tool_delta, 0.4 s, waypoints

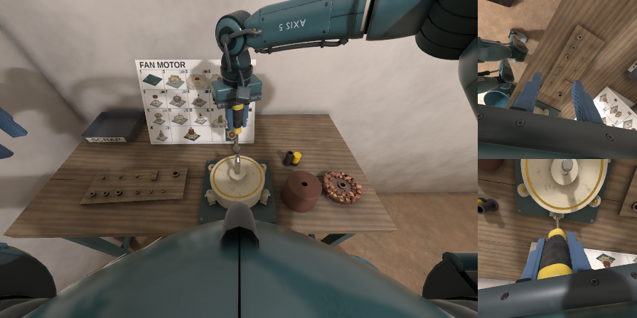R -5 298 380, 0 100 0, -93 0 -38, 29. L -388 196 205, 0 100 0, -34 0 94, 44. Base. Head 0 50. Camera 491, 0 77 64, 100 0 0

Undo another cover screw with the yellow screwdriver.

R501498500500501610471 L500500500500500500500 B500500500
